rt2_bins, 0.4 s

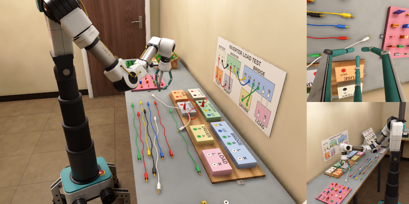R 545 -20 84, -2 24 -97, 73 67 15, 26, tips 0 -19 199, 17 10 200, -17 10 200. Base. Camera -107 -1194 703, 40 79 -47, 89 -46 -2

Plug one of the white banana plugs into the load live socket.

0 120 143 107 133 132 116 217 128 128 128 128 128 128 128 128 128 128 128 128
